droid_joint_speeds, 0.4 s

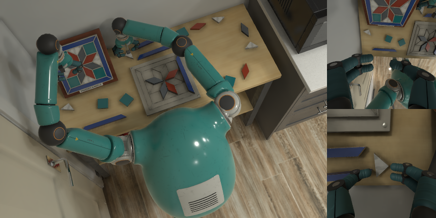R joints 128 19 -81 45 98 -90 -39, 610 70 30, -1 0 -100, -4 100 0, 38, tips 0 -29 131, 12 26 131, -12 25 130. L joints 30 144 27 80 -38 112 -66, 395 330 368, 0 0 -100, 0 -100 0, 32, tips 0 25 129, 12 -24 131, -12 -24 131. Torso joints 325. Base. Camera -371 125 1649, 36 -7 -93, -34 -94 -6

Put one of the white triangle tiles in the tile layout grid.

[0.00, 0.00, 0.00, 0.00, 0.00, 0.00, 0.00, 0.73, 0.000, 0.017, -0.009, 0.000, 0.002, 0.003, 0.000, 0.005, 0.001, 0.00, 0.00, 0.00, 0.00, 0.00, 0.00, 0.00, 0.75, 0.000, 0.000, 0.000, 0.000, 0.000, 0.000, 0.000, 0.000, 0.000, 0.000, 0.000, 0.000, 0.000]
